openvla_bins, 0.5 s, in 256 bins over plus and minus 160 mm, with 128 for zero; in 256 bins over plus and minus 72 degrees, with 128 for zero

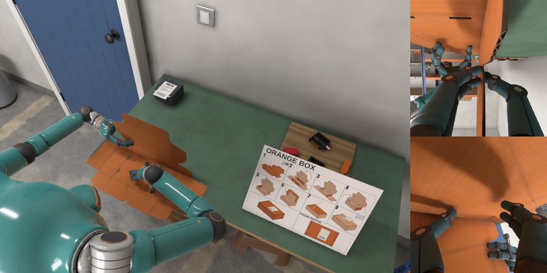R -267 154 1318, -34 6 94, -92 20 -35, 80, tips 0 -49 145, 12 48 147, -12 48 147. L -330 25 1331, 85 53 1, 45 -73 52, 0, tips 0 13 144, 12 -1 146, -12 -1 145. Base. Camera 1161, 1 -62 -79

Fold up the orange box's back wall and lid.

129 129 128 138 124 132 161 128 128 128 128 128 128 128 128 128 122 141 122 146 138 131 0 128 128 128 128 128 128 128 128 128 128 128 128
